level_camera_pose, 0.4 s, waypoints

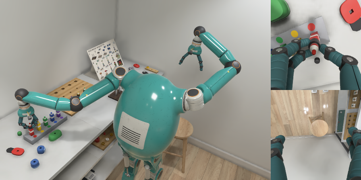R 443 663 1380, 0 100 0, -85 0 52, 126, tips 0 -75 146, 12 74 147, -12 74 147. L -561 1005 1044, 1 100 1, -82 2 -58, 12, tips 0 14 145, 12 -19 147, -12 -10 145. Base. Camera 1896, 5 55 84, 100 -9 0
R611666595500600500415500552126t500500500i500500500m500500500 L360751511501600501418502442012t500500500i500500500m500500500 B500500500

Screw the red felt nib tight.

L360750511501600501418501442018t500504500i500496500m500496500
